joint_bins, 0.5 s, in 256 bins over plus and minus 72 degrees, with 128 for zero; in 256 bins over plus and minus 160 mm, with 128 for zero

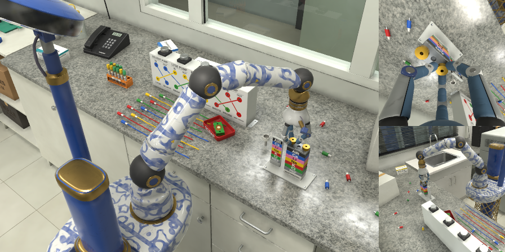R joints 26 32 -8 77 4 71 -137, 513 -275 1058, 0 -1 -100, -21 98 -1, 19, tips 0 -17 146, 16 8 146, -15 9 146. Torso joints 555. Base. Camera -530 -692 2036, 58 50 -64, 62 -78 -5

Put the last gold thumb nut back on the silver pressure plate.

115 130 108 128 140 130 230 7 128 130 127 125 127 126 130 126 126 128 128 128 128
